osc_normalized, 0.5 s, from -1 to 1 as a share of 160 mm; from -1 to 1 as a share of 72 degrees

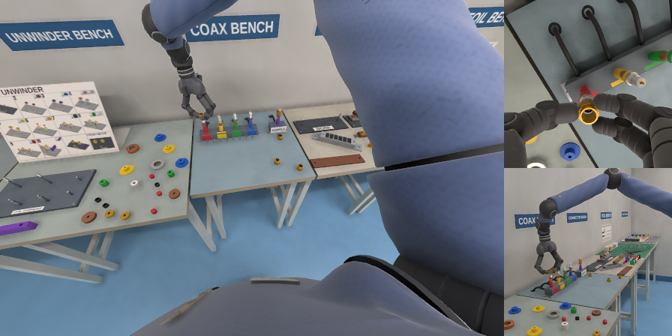R 837 87 124, -5 -9 -100, -49 -87 10, 14, tips 0 -21 159, 15 15 161, -15 16 160. Base. Camera 133 -16 565, 63 -12 -77, -18 -98 0

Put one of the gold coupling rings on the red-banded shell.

[-0.004, 0.000, -0.105, 0.000, 0.000, 0.000, 1.00, 0.000, 0.000, 0.000, 0.000, 0.000, 0.000, 0.000, 0.000, 0.000, 0.000, 0.000, 0.000]
